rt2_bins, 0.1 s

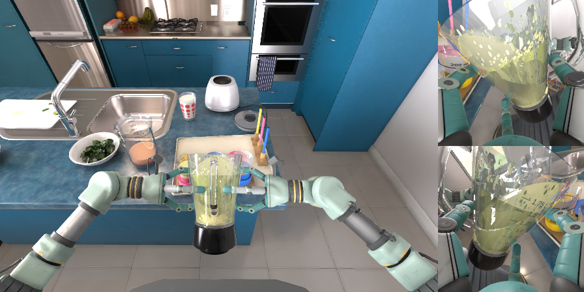R 463 -41 142, 17 97 -19, 56 -25 -79, 119, tips 0 -74 146, 53 45 145, -43 40 146. L 465 63 139, 9 -98 -18, -57 -21 79, 120, tips 0 76 146, 48 -48 145, -45 -40 146. Base. Head 0 43. Camera 112 0 644, 73 0 -69, 0 -100 0

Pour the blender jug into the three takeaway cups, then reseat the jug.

0 128 128 129 128 132 128 69 128 128 128 128 128 128 128 128 128 128 128 129 127 131 128 67 128 128 128 128 128 128 128 128 128 128 128 128 128 128
